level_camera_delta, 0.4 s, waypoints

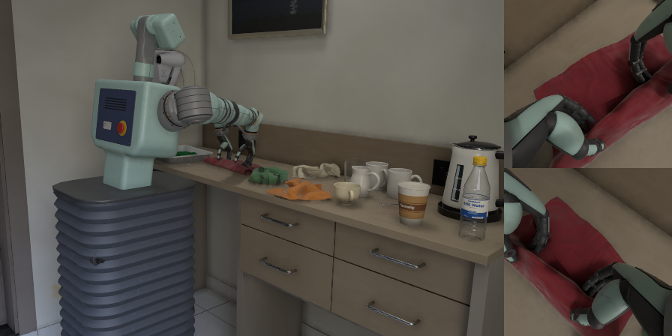R -47 385 2013, -59 77 -25, 59 62 52, 32, tips 12 17 105, 18 62 105, 3 61 105. L -128 393 2106, -31 77 -55, -60 -61 -52, 28, tips 13 -19 105, 18 -59 106, 3 -60 106. Base. Camera 1259, 0 20 98, 100 -2 0

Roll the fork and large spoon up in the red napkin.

R499500500500500499501t501499500i500501500m500501500 L500499500500500500503t500501500i500499499m500498501 B500500500
